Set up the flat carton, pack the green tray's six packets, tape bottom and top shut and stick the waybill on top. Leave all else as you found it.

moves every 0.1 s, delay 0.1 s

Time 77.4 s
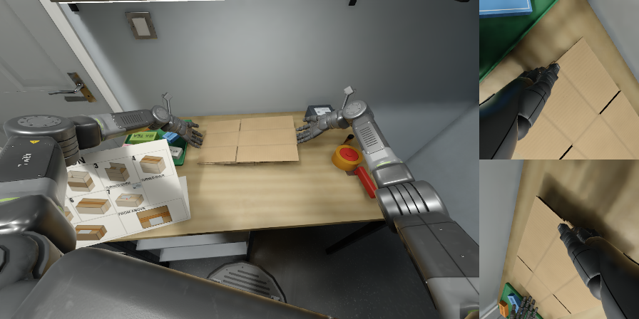C551 R552615391405513530523591535031t556604575i527643597m505657595r484650591l460623585e587588288 L465635397596527513530414459030t555396574i527356597m504347599r483355597l460377585e399566314 E514552

R484485500m498496505r495497502 Lr494500498
Rm498495507r495496503 Lm501500503r494504503
Rm498494509r494495504 Lm501501504r494502500
Rm498493510r494495505 Lr494504503
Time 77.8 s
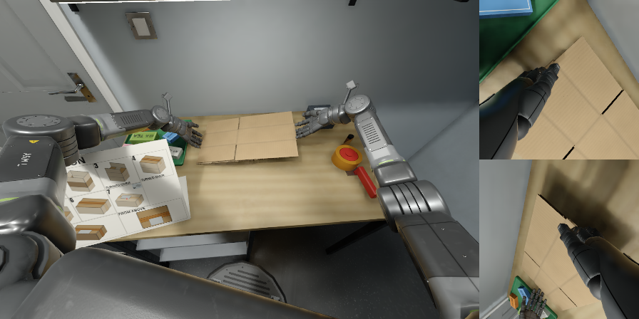C551 R550610392405509530520591536033t556604575i527643597m505660591r484653585l460623585e587587289 L465635397595527513530414459030t555396574i527356597m504345600r483353596l460377585e399566314 E514552

Rm497492512r495491510 Lm500502503r494502499
R486498499m497491513r495490512 Lm500501501r494505502
R481496499m498490514r496488515 L509504496m500502502r494503500
R478495499m498490513r496490513 Lm500502502r494502500
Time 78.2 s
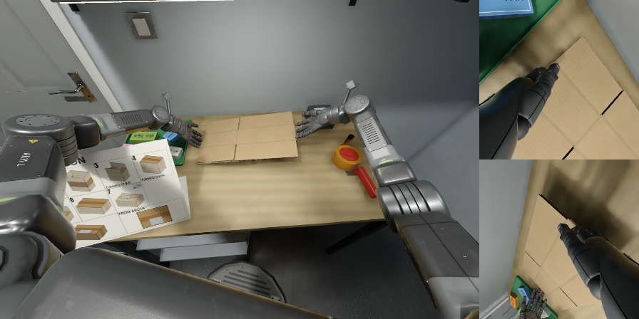C551 R550609392405508530519591536033t556604575i527643597m504660592r482651586l460623585e587587289 L465635397595528513531414459031t555396574i527356597m505344599r482354594l460377585e399566314 E514552

R476495499m498490514r496489514 L510504495
R478497500m498489515r496489515 L510504495m499505506r495503504
R481498500500497508500m498487516r496487516 Lr495504506
Rr497485518 Lr494505508
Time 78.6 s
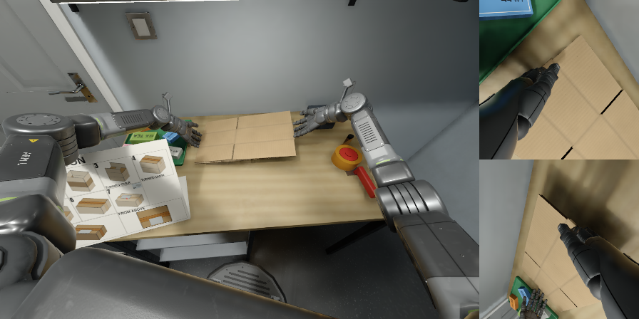C551 R547608392405511531522591536033t556604575i527643597m504661592r482652587l460623585e586587289 L465635397595529514532415459032t555396574i527356597m505341595r482351590l460377585e399565315 E514552

Rm498486517 Lm499507509r495506508
Rm498482520r496485517 Lm499508510r495509511
R480498499m498481521r496485517 L511505494m498509511r495509510
R475497499r496484517 Lm498510511r495509511
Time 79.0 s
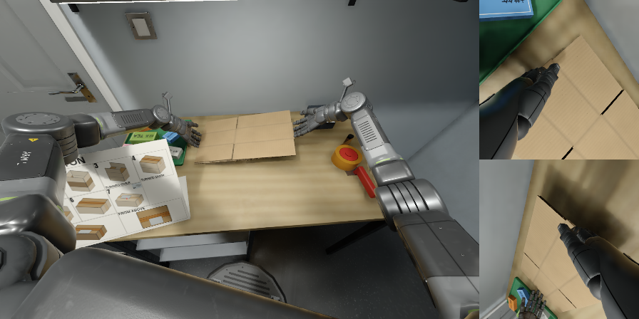C551 R547609392405511531523591536032t556604575i527643597m505658596r482650590l460623585e586587289 L464635397594530514533415459032t555396574i527356597m505342596r482351591l460377585e399565315 E514552

R471496499m497480520r496484517 L513505494m498510512r495509511
R470496499m497479521r495484517 L514504494m498511512r495510511
R472497499m496478521r495483518 Lr494510511
Rm496478520r494483518 Lm498514515r494511513
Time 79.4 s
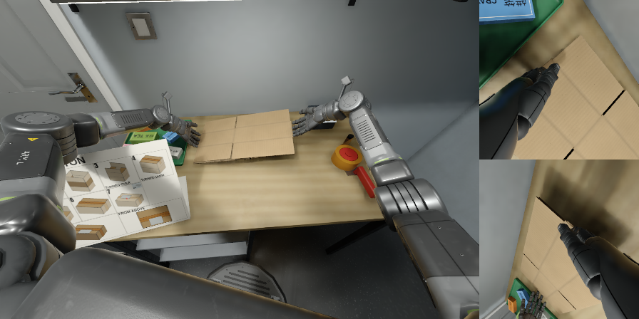C551 R546608393406513531524590536031t556604575i527643597m506657598r484649592l460623585e585587290 L463635398594531515534416459032t555396574i527356597m505342596r483350591l460377585e399564315 E514552

Rr494482518 L518504493m497513514r494512514
Rm495479519r494482518 Lm497514515r494513515
Rm495479519 Lm497514515r494513514
Rm494479518r493483516 Lm497515516r494514515
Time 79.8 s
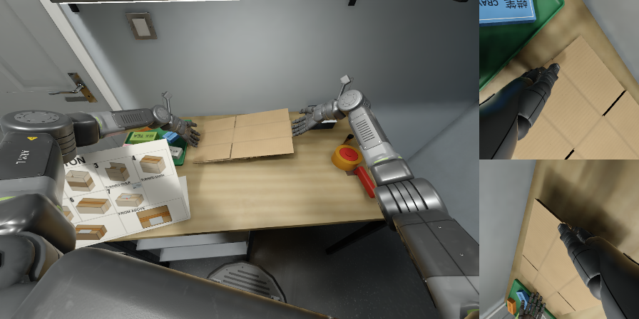C551 R546608393406514532525590536030t556604575i527643597m506654601r484647595l460623585e585587290 L463635398594532515535416459032t555396574i527356597m505343597r482350591l460377585e399564315 E514552

R471498498 Lr494515516
R466497498m494479518r493483516 L519504493m497516516r494514515
R465497498r493482516 L520504493m497517517r494515515
R467498498m492478519 L521504492r494516516
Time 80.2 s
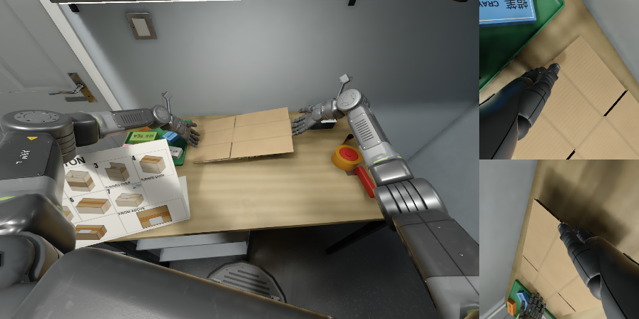C551 R541607392406513530524590536025t556604575i527644596m503644611r478638605l460623585e584587290 L464635397594531514535416459028t556396574i527356597m504349604r480356598l460377585e399564315 E514552

R481499500m498490507r499493505 Lm497515513r497512511
Rm500502499r501499501 Lr499510509
Rm501506496r501502499 Lr499509508
Rt493502502m501507495r502503498 Lm497509508r499507506
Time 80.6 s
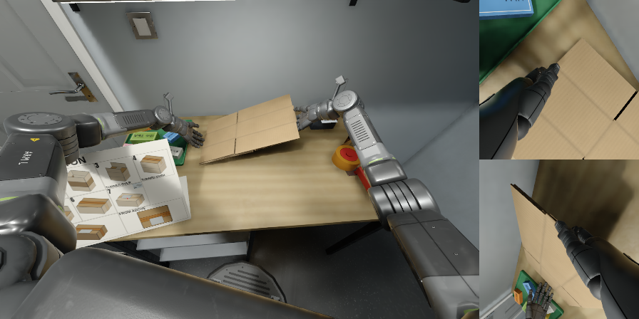C551 R540606393405507530519591537023t562602573i527644597m501637616r477630610l460623585e584588290 L466636397595529514532415459026t555396574i527356597m505354609r479360602l460377585e400565315 E514552

Rt492503502m502507495r503505496 Lm497508507r500506506
R491503499t491503501m502506495r503506495 L512502495r500505505
R499506502t488504502m502506495r503506495 L509502495m497506505r501505504
R506508504t488504502i499500501m502505495r503509491 L505502496m496505504r501503504
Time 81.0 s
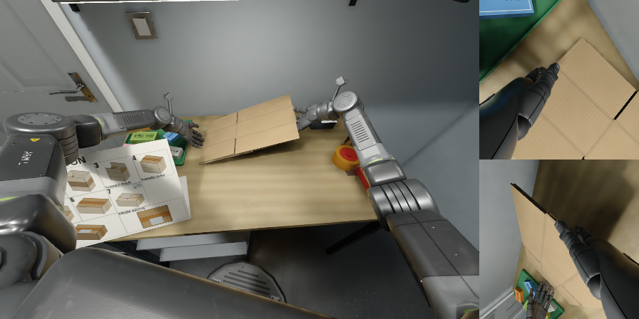C551 R540606393405506529517591538028t561602573i527644596m504647609r481637605l460623585e583588290 L465636397595529514532414459026t555396574i527356597m505354609r480359602l460377585e400566315 E514552

R511509505t485504503m501505495 L502502496m496504503r501503503
R515508503499499504500t488503503m501506493 L501502496m496502502r501502502
R517506498t491501502i500498502m500504496r500502498l500499500 L502502496r501499499
R517505493499500503500t494501501i500497503m500502498 L503502496m495499499r501498498
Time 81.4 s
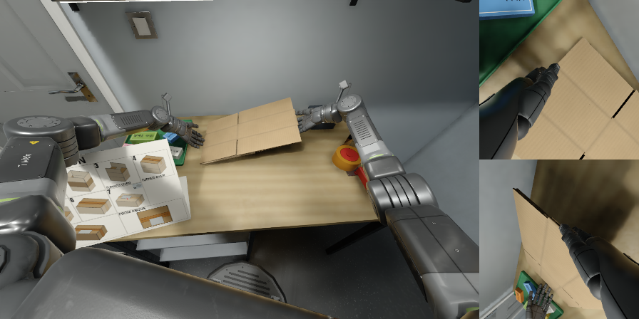C552 R545610394404503528514592537029t552605575i526644596m505653602r483644598l460623585e582585291 L465636396596526513529413460025t555396574i527356597m506356611r481361604l460377585e400567314 E514552

R516505491t495501500 L503502496m495496496r501497497
R511505493t504499499i501500499m499500500l500501500 Lm495495495r500496496
R501505496500500498500t507499499i501501498l500500501 Lm495494494r500496496
R492507499500500494500l500500501 L502503497m495493494r500498498
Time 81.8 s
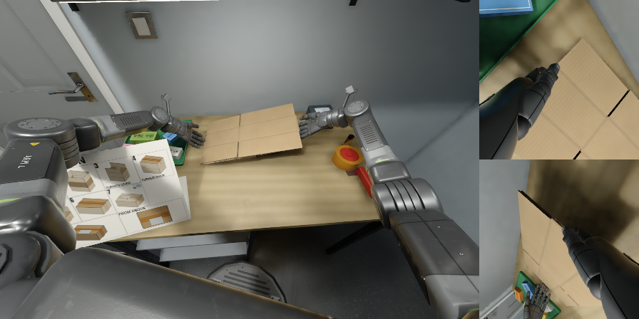C552 R550612392404502529513592536029t551605575i527643597m504654601r483645597l460623585e584587290 L465635396596525512528413459026t555396574i527356597m505354610r483359602l460377585e399568313 E514552

R488510500499500489500t504499499i500501499l500499500 L503504497m495493493r500496496
R488512501499500485500m500498502l500501499 L504504497m495493492r500498497
R488513501498500482500 L504504497m495492491
R488514501498500481500t501500500i500499501m500498501 Lm494492491
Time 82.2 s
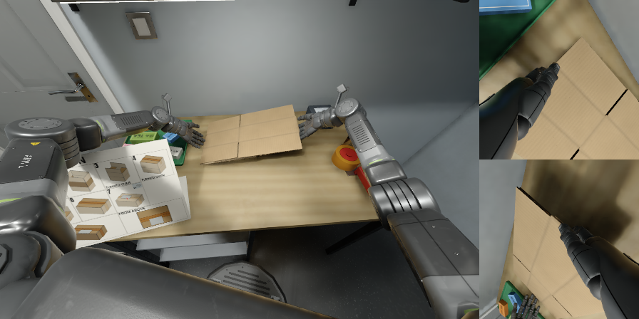C551 R547617392406518529528589535030t555604574i527644596m504654602r483645597l460624584e584587290 L466635397596525513528413459027t555396574i527356597m505352608r483357600l460377585e400568314 E514552

R487515501498500480500m501500499l500500499e496494505 Lm494491490r500497496
R488512501499500483500 Lr500498498
R491507501m500501499l500499501 Lm495492490r500499500
R494502501500500497500i500500501l500499501 Lm495492490r500501501
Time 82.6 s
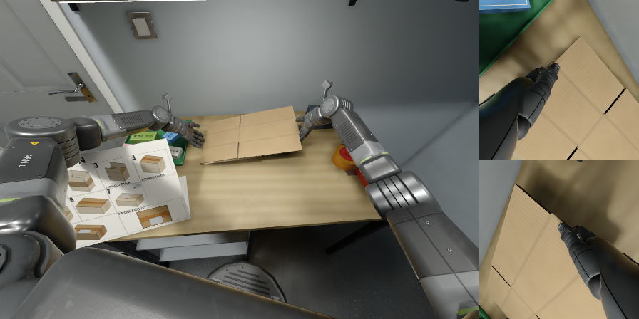C551 R544623393413541528549581533030t556604574i527644595m505653601r483645597l460624583e582585292 L466634397596525513528413459028t555396574i527356597m504350606r483354596l460377585e399567314 E514552

Lm495491488
Ri500498503m500499502l500498502 Lm494491487r499499499
Rl500498502 Lr499500501
Rl500499501 L499504497m494490486
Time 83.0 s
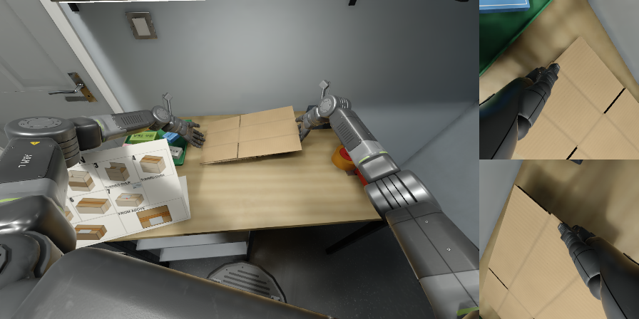C551 R543623393414543528551580533030t556604574i527645595m504654602r483645597l460623585e582585292 L466634397596525513528413459029t555396574i527356597m504349605r482354596l460377585e399567314 E514552

Ri500497504 L499501497m495490486r500502502
Ri500497504l500500501 L499499497m495490485r500504504
L499497497m495491485r500504503
Rm500500499l500501500 L499498497r499503503
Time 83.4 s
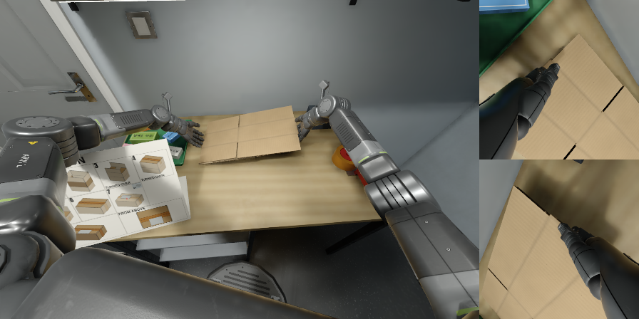C552 R543624392414543528551580533029t556604574i527644597m504653603r483645597l460622586e582585291 L466634396596525512528413460032t555396574i527356597m502342596r483354596l460377585e399567313 E514552

Ri499497503 Lm499497494
Ri499497503m500501499 L501500497m500499496r498502503
Rl500499500 L501504497m501500499
Ri500499500l500497503 L501506498m503502503
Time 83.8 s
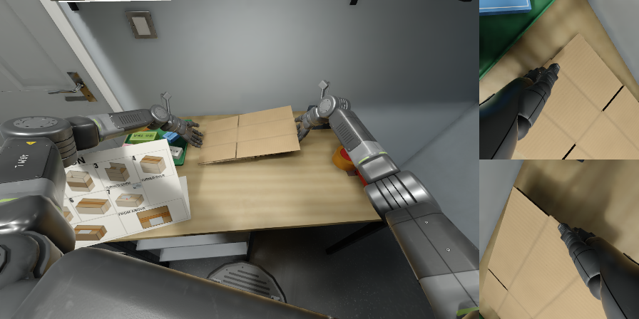C552 R543623392414543528550580533028t556604574i526641599m504654602r483645597l460623585e582585291 L465634396596524512527413460032t555396574i527356597m501342596r484355598l460377585e399567313 E514552

Ri500500499l500499500 L502508498m503502503
Ri500501499l500501499 L503508498m503502502
Lm502502502r496500499
Ri500501499 Lm501502501
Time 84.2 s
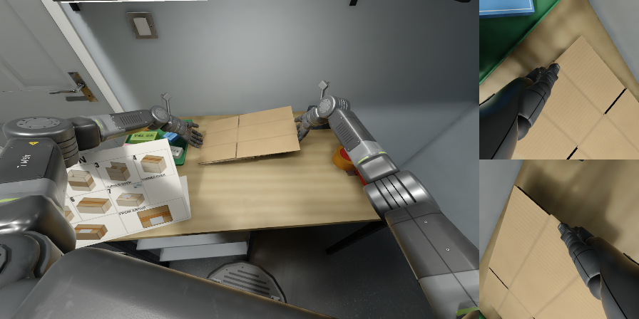C551 R543623393414542528550580533029t556604574i527642598m504654602r483645597l460623585e582585292 L465635397596526513529413460030t555396574i527356597m504345601r485358601l460377585e400567314 E514552

Lm501501500r495498497
Lm500500498r494496495
Ri500500501m500500499 Lm500499497r494495495
R499499500i500499501 L507504496m500498496r494495495
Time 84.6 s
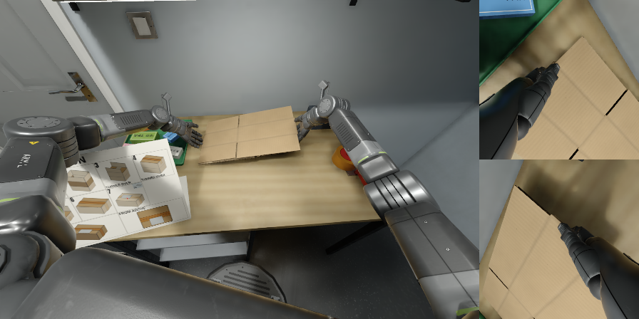C551 R543623393414542528550580533029t556604574i526643597m504654602r483645597l460623585e582585292 L465635397596526513530413460029t555396574i527356597m505347603r484359601l460377585e400567314 E514552

R494499500i500500501m500500499 L510504496m500497495r494495494
R489499501m500500501 L512504496m500497494r493495494
R486498501m500500501 L514505496m500497494e506505503
R483499501i500498502 L514506496m500498494
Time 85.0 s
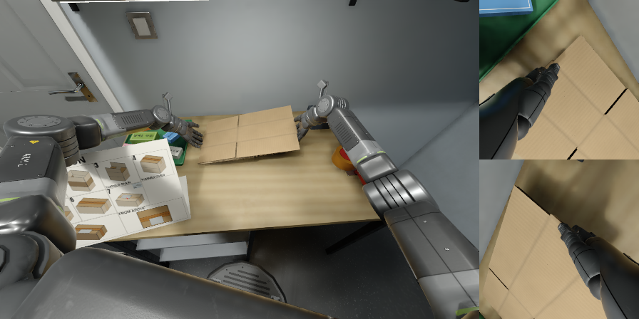C551 R541623393415543529551579533032t556604574i527647593m504654601r483645597l460623585e581585293 L466635397595527514531414460031t555396574i527356597m504343598r484355596l460377585e400566315 E514552

Rl500499501 L512506496m500498495r493499498
Ri499496505 L510507496m500499495r492499499
Rm500500499 Lm500501498r492501502
Ri499495506 Lm500501501
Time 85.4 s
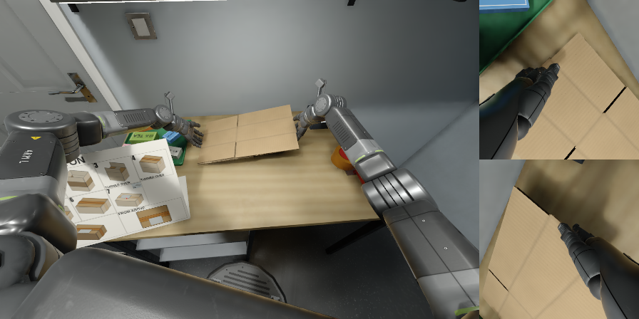C551 R540622394415544529552579533032t556604574i528648592m504654602r483645597l460623585e580585293 L467634397595529514532414460032t555396574i527356597m504341591r483351593l460377585e400564316 E514552

R485502500m500499500 Lm500503507r492502502
R481501501i498495506m500500501 L508509496m500504508
R476501501i498494506m500500501l499500501 L512509495r491503502
R475501501i498494506 Lm500504506r491503503
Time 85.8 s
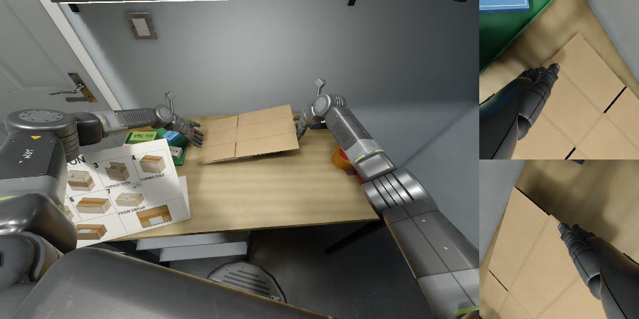C551 R540622394416545530553578533032t556604574i528647592m504654601r483645597l460623585e580584293 L467634398595529514532414460032t555396574i527356597m505342594r483351593l460377585e400564317 E514552

Ri498493507 L513509495m499505507
Ri498493506 Lm499506510r490506507
Rl500497503 L512509494m499508511r491510511
Ri498495504m500500499 Lm499509512r490511512
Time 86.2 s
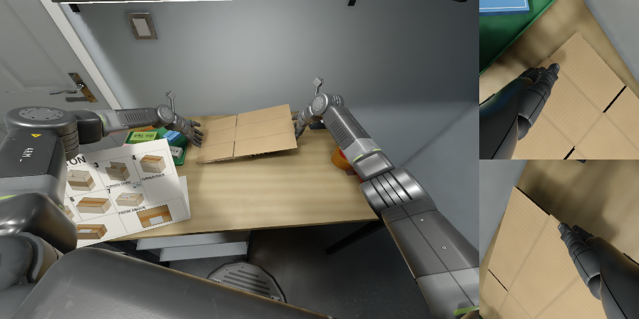C551 R538622394416545528553578533029t556604574i526642597m504654601r483645597l460624583e579584294 L467634398594531515534416459033t555396574i527356597m505340593r483349590l460377585e401563317 E514552

R482503502i499496503l500497502 L513509494m499510513
R479502502i499497502m500498502l500498502 L517508494r490511512
R477502502i500498502 L519508493m498510512r490510510
Ri500498502l500497504 L519508493m498512514
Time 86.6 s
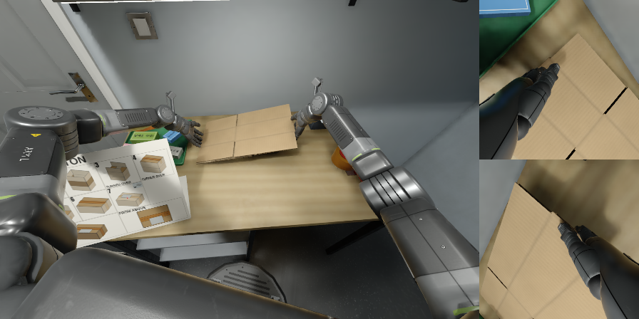C551 R538622394416546528553578533028t556604574i526640598m504655600r483645597l460624583e579584294 L467634398594532515535416459032t555396574i527356597m505342596r483351591l460377585e401563317 E514552

Ri500500501 Lm497511513r490513514
Ri500498503l500498503 Lm497512514r490515515
Ri501500502m500498503l500498503 Lm497513514r491515516
Ri500498504r500499501 Lm497513514r491516516
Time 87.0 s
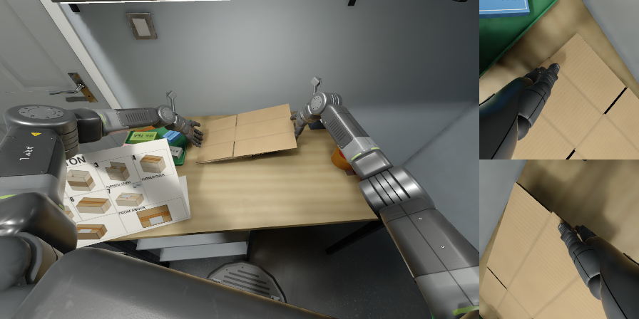C551 R538622394416546528554578533030t556604574i526642596m504655600r483645597l460625583e578584295 L467635398593533516536417458031t555396574i527356597m505343598r482351592l460377585e401562317 E514552

R476502502i500498504m500497504 L520508493m497513514r491516516
R472502503m500496505l500496505 L523508492m497513514
Ri500496505l500496505 L524508492m497514514
R472504502l500495505 Lr491516516
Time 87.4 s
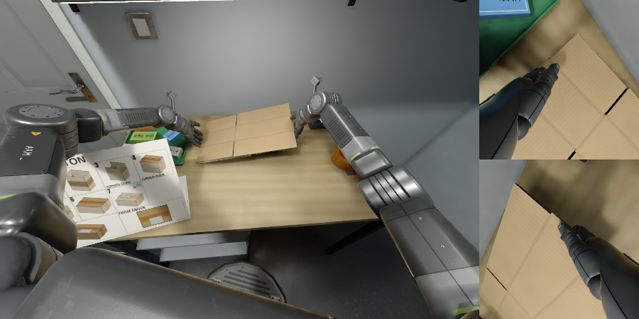C551 R537621394416547528555577532031t556604574i527645594m504654601r483644598l460624584e578583295 L467635398593534516537417458031t555396574i527356597m505343598r482351592l460377585e401562318 E514552

Ri500495506l500495505 Lm497515515r491517516
Ri500495506m500497504l500496505 Lm497517516r491518517
Lm497518517r492519518
R471504502i500495507r500501500 Lm497519518
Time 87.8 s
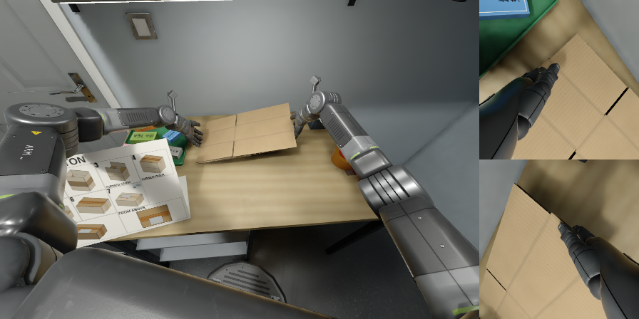C551 R537622394417548528555577532030t556604574i527644596m505655601r483644598l460623585e578583295 L467635398593534516538418458031t555396574i527356597m504344598r481352593l460377585e401562318 E514552

R469503502i499495506 L525507491m498519517r492519518
R467503502i499494507m500496504l500497504 L526507491m498519518r493520518
Ri499494507m499496504r500498502l500497503 Lr493521519
R467504501i499494507r500497503l500497503 Lm498519518
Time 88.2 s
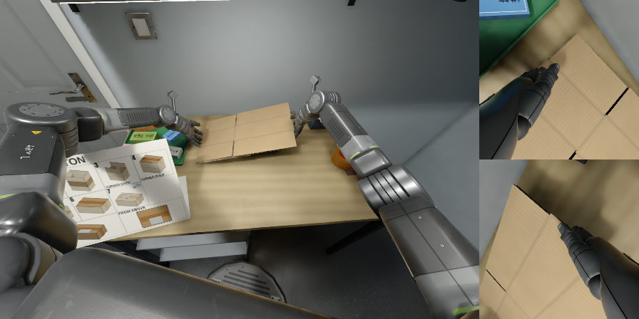C551 R537621394417548528556577532029t556604574i527644596m505651604r483645598l460624584e577583295 L467635398592535516538418458031t555396574i527356597m504343597r481351592l460377585e401561318 E514552

Rm499499501l500495506 Lm498520519
Rm500500499r500501498l500495505 Lm498521520r493522520
R469505502m500501499l500496503 Lr494523521
R469508502500500506500t499500500m500501499 Lm498522521r494524522
